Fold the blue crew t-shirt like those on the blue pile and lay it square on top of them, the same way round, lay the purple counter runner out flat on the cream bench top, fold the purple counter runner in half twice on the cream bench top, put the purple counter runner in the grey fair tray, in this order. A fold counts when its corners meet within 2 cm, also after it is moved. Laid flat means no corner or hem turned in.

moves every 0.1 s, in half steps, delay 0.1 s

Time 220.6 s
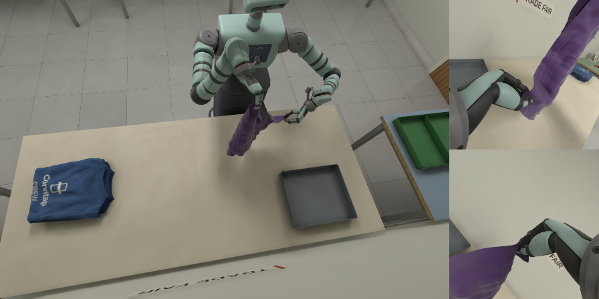C566 R542664365520587454535450421000t513535605i517542605m503538604e489701406 L594736400415551514509489599000t513466604i518454605m504461605e671739475

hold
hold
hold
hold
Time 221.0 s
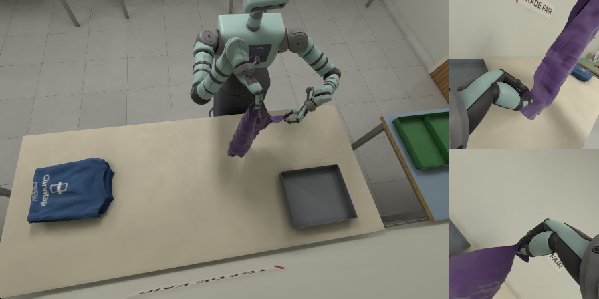C566 R542664365520587454535450421000t513535605i517542605m503538604e489701406 L594736400415551514509489599000t513466604i518454605m504461605e671739475

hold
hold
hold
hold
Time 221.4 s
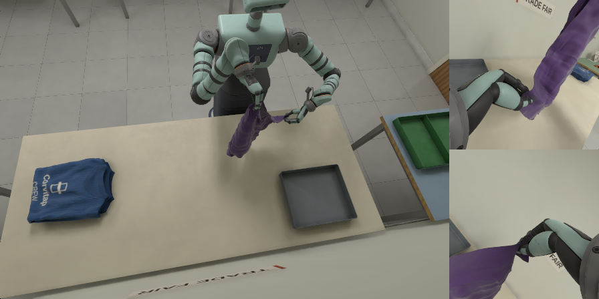C566 R542664365520587454535450421000t513535605i517542605m503538604e489701406 L594736400415551514509489599000t513466604i518454605m504461605e671739475

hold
R494500502500502500500 L500494500
R492504500500504502500 L504492496498498498500
R490508498502504504500 L508488494496496496500
